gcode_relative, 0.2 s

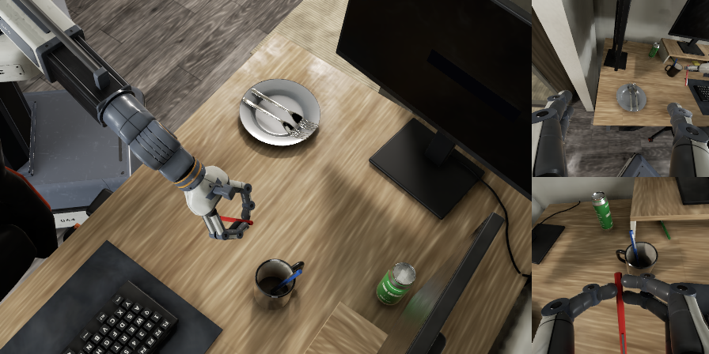R 521 -688 167, 61 -35 -71, -58 -81 -9, 5, tips 0 -12 129, 12 9 130, -12 9 130. L 600 -80 403, 46 -62 -64, -73 -67 12, 126, tips 0 75 145, 12 -74 147, -12 -74 147. Camera 430 -1138 1182, 13 47 -87, 99 -15 6

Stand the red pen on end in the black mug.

T1 G91 G1 X21.5 Y-24.5 Z22.4 A-4.6 B-5.8 C3.7 S0.0
T1 M100 (middle) 0.0 -0.6 -1.3
